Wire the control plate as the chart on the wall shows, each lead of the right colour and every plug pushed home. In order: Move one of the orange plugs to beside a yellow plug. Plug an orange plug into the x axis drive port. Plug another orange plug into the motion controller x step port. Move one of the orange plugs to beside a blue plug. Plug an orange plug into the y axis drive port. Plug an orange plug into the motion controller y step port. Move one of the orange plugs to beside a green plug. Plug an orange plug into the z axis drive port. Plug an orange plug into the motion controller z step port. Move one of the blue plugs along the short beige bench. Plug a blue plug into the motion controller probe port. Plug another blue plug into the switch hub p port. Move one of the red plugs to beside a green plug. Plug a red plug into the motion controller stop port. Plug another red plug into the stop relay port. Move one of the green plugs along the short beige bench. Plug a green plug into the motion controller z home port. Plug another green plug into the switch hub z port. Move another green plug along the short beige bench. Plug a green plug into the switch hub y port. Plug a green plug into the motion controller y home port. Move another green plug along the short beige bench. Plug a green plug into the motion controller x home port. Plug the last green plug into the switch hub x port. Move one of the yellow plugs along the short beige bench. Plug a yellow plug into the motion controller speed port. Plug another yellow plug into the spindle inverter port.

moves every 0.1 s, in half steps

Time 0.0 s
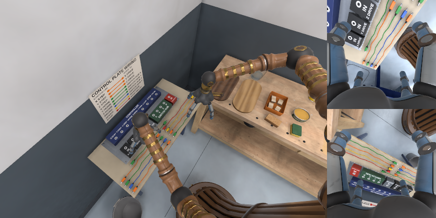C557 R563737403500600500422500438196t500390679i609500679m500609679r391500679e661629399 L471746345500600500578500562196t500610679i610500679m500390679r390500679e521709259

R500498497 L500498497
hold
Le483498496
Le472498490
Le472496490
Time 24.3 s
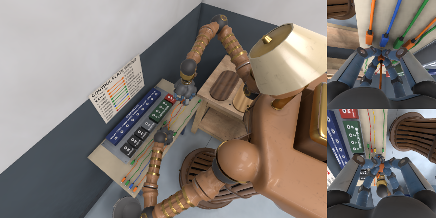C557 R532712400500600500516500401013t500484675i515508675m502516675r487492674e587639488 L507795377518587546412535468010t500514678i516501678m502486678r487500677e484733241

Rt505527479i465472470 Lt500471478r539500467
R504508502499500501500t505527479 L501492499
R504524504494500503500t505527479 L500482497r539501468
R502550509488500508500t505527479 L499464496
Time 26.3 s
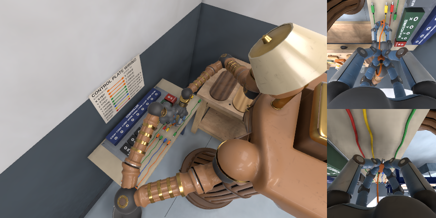C557 R522794400471586459522464409013t500484675i514508675m501516675r487492674e622716494 L511729385528587541407535491009t500514678i516501678m501486678r487500677e461696260

R500506497t506528478
Rt506528478 L501498499501500499500
Rt506528478
Rt506528478
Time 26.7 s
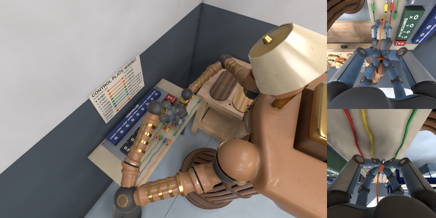C557 R522795400471587459522464409013t500484675i514508675m501516675r487492674e622717494 L511728385529587541407535492009t500514678i516501678m501486678r487500677e461696261

Rt506528478 Lt501471478
Rt506528478
R501498499t506528478
Rt506528478
Rt506528478 Lt501471479
Rt506528479 Lt501471479r538502470
Rt506528479 Lt501471479
Rt504522484i473478479m488468475r525522482 Lt501471478
Rt501508495i489493494m496489494r510506495 Lt501471478i458498464
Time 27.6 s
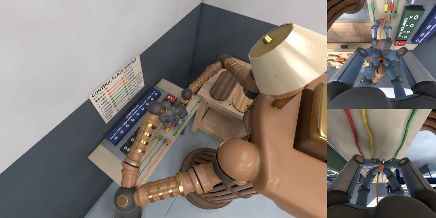C557 R522795400471587459522464409013t500484675i514508675m501516675r487492674e622716494 L511728385529587541407535492009t500514678i516501678m501486678r487500677e461696261

Rt500499500i501500500m499500500r499500500 Lt501471479
Rt500499500m499501500 Lt501471479m496541466
Rt500499500i501500500m499502500r498501500 Lt501471479
Rt500499499i501499499m499501499r498501500 Lt501471478
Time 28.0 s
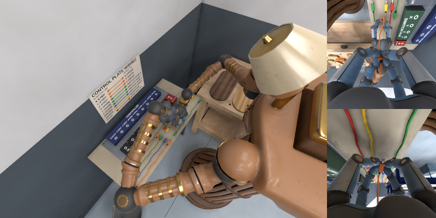C557 R522795400471587459522464409018t500481676i517509676m502518676r485490674e622716494 L511728385529587541407535492009t500514678i516501678m501486678r487500677e461696261

Rt500495500i507498500m499506500r492503501 Lt502471478
Rt500490501i513495502m499511502r486505503 Lt502471478
Rt500490502i513493503m499513503r484508504 Lt502471478
Rt500494502i508494503m499507503r490506503 Lt502471478
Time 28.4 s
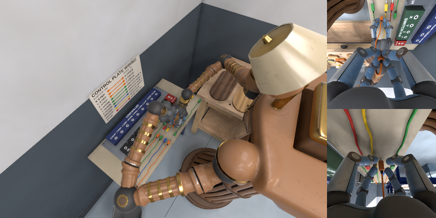C557 R522795400471587459522464409037t500472677i527504677m501528677r473495677e622716494 L511728385529587541407535492009t500514678i516501678m501486678r487500677e461696261

Rr496504502 Lt502471478
Rt500499501i501498501 Lt502471478
Lt502471478m495541465
Lt502471478
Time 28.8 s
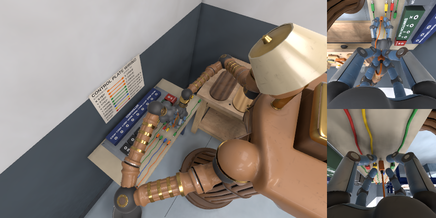C557 R522795400471587459522464409042t500469679i531501679m500531679r469499679e622716494 L511728385529587541407535492009t500514678i516501678m501486678r487500677e461696261

Lt502471478
R500498497501498501500 Lt502470478m496541466
R499498496501490501500 Lt502470478
R497498494504482502500 Lt502470478
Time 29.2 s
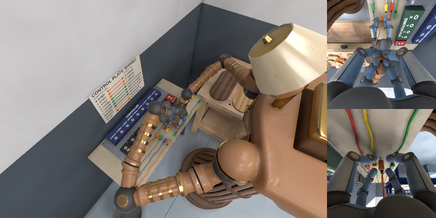C557 R522794400472587459525465410042t500469679i531500679m500531679r469499679e621716494 L511728385529587541407535492009t500514678i516501678m501486678r487500677e461696261

R497500494506476503500 Lt502470478
R496500493506470503500 Lt502470478
R495498491506468503500 Lt502470478
R495498494506470503500 Lt502470478
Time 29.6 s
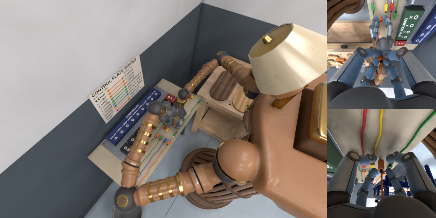C557 R521795399479588457545470416042t500469679i531500679m500531679r469499679e612710496 L511728385529587541407535492009t500514678i516501678m501486678r487500677e461696261

R497498494504476502500 Lt502470478
R499498496501484501500 Lt502470478r537502471
R501498499501492501500 Lt502470478m495541466
Lt502470478
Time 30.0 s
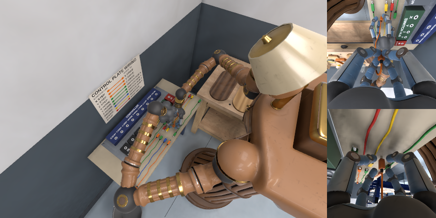C557 R520794398484588456555472422042t500469679i531500679m500531679r469499679e607707496 L511728385529587541407535492009t500514678i515501678m501486678r486500677e461696261

Lt502470478
Lt502470478
Rt500502500i497500500m500497500r502501500 Lt502470478
Rt500505500i495500500m500495500r505501500 Lt502470478
Rm500495500 Lt502470478
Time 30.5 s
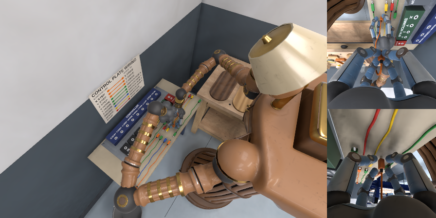C557 R520794398484589457556472422036t500472679i528500679m500528679r472500679e607707496 L511728385529587541407535492009t500514678i515501678m500486678r486500677e461696261

Rt500505500i495500500m500495500r505500500 Lt502470478
Rt500505500i495500500m500495500r505500500 Lt502470478
Rt500505500i495500500m500495500r505500500 Lt502470478
Rt500505500i495500500m500495500r505500500 Lt502470478
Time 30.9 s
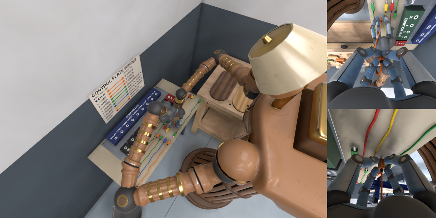C557 R520794398484589457556472422025t500478679i522500679m500522679r477500679e607707496 L511728385529587541407535492009t500514678i515501678m500486678r486500677e461696261

Rt500505500i495500500m500494500r505500500 Lt502470478i458499464
Rt500505500i495500500m500494500r505500500 Lt502470478
Rt500505500i494500500m500494500r505500500 Lt502470478
Rt500505500i494500500m500494500r506500500 Lt502470478
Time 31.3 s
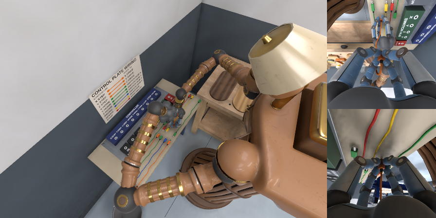C557 R520794398484589457556472422015t500483679i517500680m500517680r482500680e607707496 L511728385529587541407535492009t500514678i515501678m500486678r486500677e461696261

Rt500500499i494500499m500499499r501500499 Lt502470478
Rt500507496i490499494m500488493r510500494 Lt502470478
Rt500519488i474499482m500471481r527500482 Lt502470478
Rt500529480i461500468m500459468r540500469 Lt502470478
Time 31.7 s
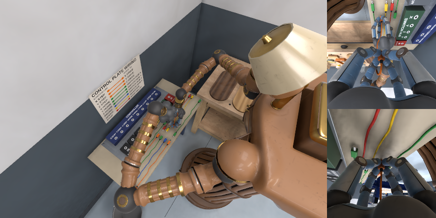C557 R520794398484589457556472422010t500485678i514500679m500515679r484500678e607707496 L511728385529587541407535492009t500514678i515501678m500486678r486500677e461696261

Rt500531477i458500464m500457464r542501465 Lt502470478
Rt500530478i459499465m500458465r541501467 Lt502470478
R501496499 Lt502470478
R503484500 L492504491499498501500t502470478r537503471
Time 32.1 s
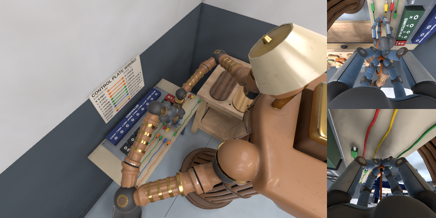C557 R520794398484589457556472422009t500486678i514501678m500514678r485500677e607706496 L511728385529587541407535492009t500514678i515501678m500486678r486500677e461696261

R504464502 L479510484497496503500t502470478
R503436506 L462520473497490503500t502470478e511502465
R497414508 L449528465496486504500t502470478e515504451
R477408505503500497500 L441530459494486503500t502470478e518506451
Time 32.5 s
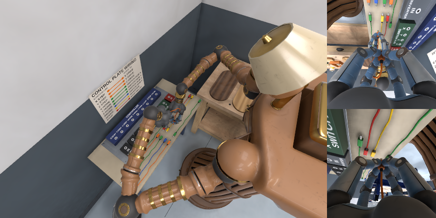C557 R520779400483589457555473421009t500486678i514501678m500514678r485500677e608699498 L501734379524588540407533483009t500515678i515501678m500486678r486501677e463696253

R453418502506500497500e445442499 L438530459493486504500t502470478e518506454
R425444498506500497500e420456487 L437532460493484504500t502470478e517504457
R407470493507502496500e402472473 L438532462493484504500t502470478e517504460
R399484490507502496500e397484464 L439532461493486504500t502470478e517504463
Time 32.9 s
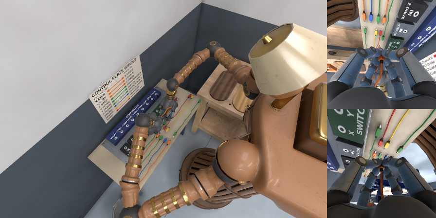C557 R502768399486591462554475420009t500486678i514501678m500514678r485500677e592689495 L486741370518591538409530471009t500515678i515501678m500486678r486501678e468698242

R396488490509502498500e400484459 L441530459493486504500t502470478r537502472e516502467
R399490490509504498500e403486453 L439532461493484504500t502470478e515502470
R400490491509504498500e407486449 L441530462493484504500t502470478
R398490493509502498500e412488445 L441530462493486504500t502470478r537502471
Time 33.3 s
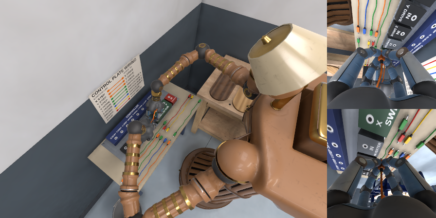C557 R479767398489594468552478417009t500486678i514501678m500514678r485500677e571685485 L472749361512593535413526459009t500514678i515501678m500486678r486501678e472699235

R400492494509502498500e411488438 L441530462493486504500t502470478
R398492496511504498500 L441530462493484504500t502470478
R398490496511504498500 L441532462493484504500t502470478i458500464
R398488496510504499500e420492421 L442530464491486502500t502470478
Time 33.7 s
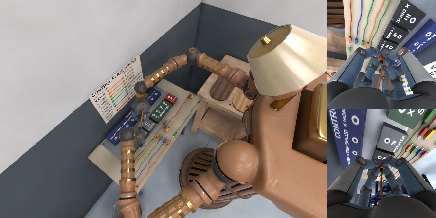C557 R455765396492596475550482415009t500486678i514501678m500514678r485500677e552682471 L458756352506595531418523448009t500515678i515501678m500486678r486501678e475700229

R400492497509504498500e426492416 L442530464491486502500t502470478
R401496499510504499500e426498408 L439530463493484504500t502470477
R405504497510504499500e431506401 L439532463494484503500t502470477
R422526498510504499500e442520404 L441530462493484501500t502470477
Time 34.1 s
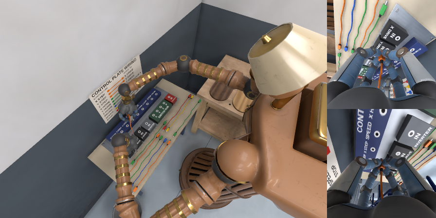C557 R436765396494598480547485413009t500486678i514501678m500514678r485500677e535681451 L445763345503596527423520439009t500515678i515501678m500486678r486501678e477700227

R441548500i459497466r540501468e450530413 L441530462491484502500t502470478
R466560501504502502500i459499465r541500466e467534435 L443528465491486502500t502470478
R486558505 L450526470493488501500t502470477
R498544507503500503500 L464516479496490501500t502470477
